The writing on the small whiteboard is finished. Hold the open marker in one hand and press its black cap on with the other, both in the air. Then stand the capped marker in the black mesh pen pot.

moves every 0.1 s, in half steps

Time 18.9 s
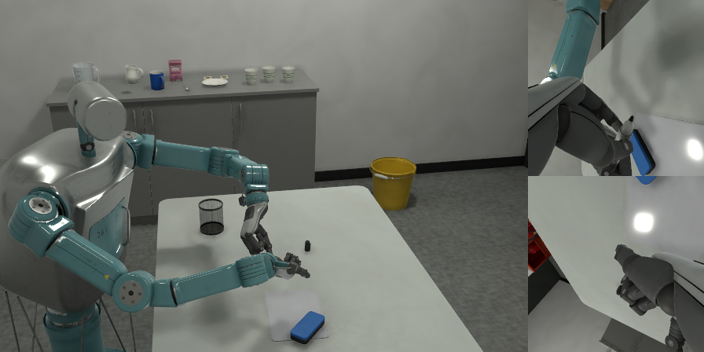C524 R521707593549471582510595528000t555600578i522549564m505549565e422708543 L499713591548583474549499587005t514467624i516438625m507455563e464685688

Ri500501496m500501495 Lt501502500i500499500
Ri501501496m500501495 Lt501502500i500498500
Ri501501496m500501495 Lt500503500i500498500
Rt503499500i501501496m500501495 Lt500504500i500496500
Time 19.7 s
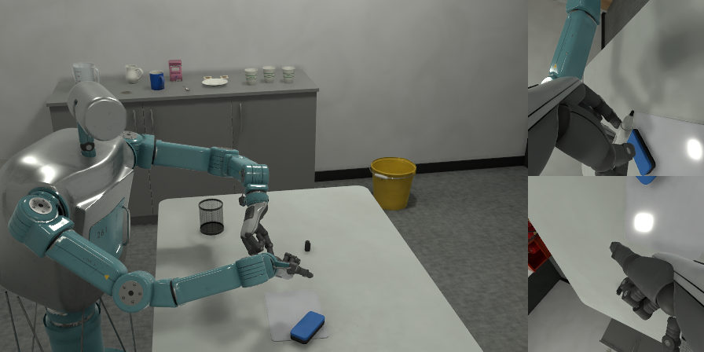C524 R521707593549471582510595528000t564596579i523547559m505547558e422708543 L499713591548583474549499587013t515472624i516431625m507455563e464685688

L492494505t500506500i500495500m500501506
L483486510i499494501
R500500500i500501497m500501497 L471474517t500504501i499497501m500500506
Rm500501497 L466464525i499500501m500500506
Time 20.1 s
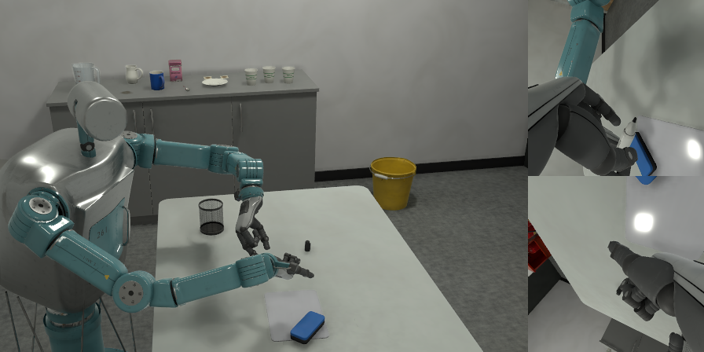C524 R521708593549471582510595528000t565595579i523546558m505546556e422708543 L495708594549583474549499587021t515478624i515426625m507456569e464684691

Rm500501497 L478456544500498500500i500502500m500500505
Rm500502497 L496450567500494500500m500500502
Rm500502497 L523452580500492500500m500500502
R500500502500502502500m500502497 L546460586500490502500
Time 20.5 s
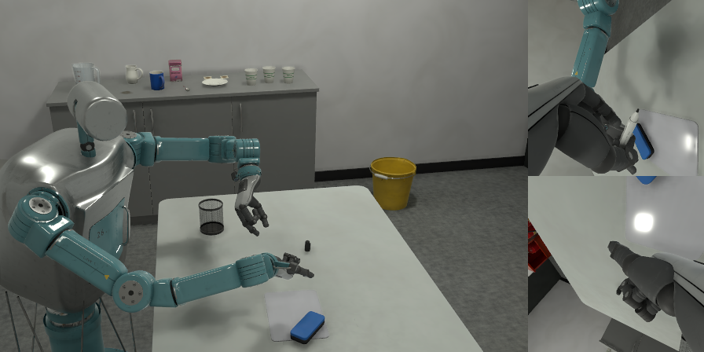C524 R521707593549471582510595528000t565595579i523546557m505545555e422708543 L496698609550583476545499589021t515478625i515428625m507457573e462680702

R500496504500502504500 L558474587500488502500
R499490508503504506500 L560486589500488500500
R497478514505508510500 L560506589500490500500
R496472520509510513500 L560524587500490500500
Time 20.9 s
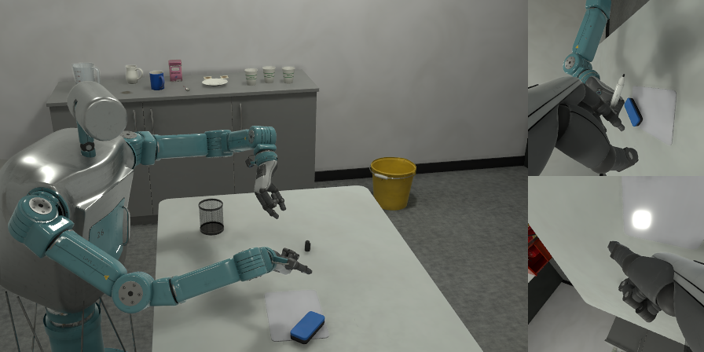C524 R521704596555471579506595530000t566595579i523546557m505545554e422708543 L509697628551583480538499593021t515478625i515428625m507457574e459679712

R494464527512514519500 L558542583500488500500
R493456533512516523500 L553556578500488500500
R493448537514518525500e506486495 L551566572500490498500
R493450539516520527500e510480497 L548570568500492498500
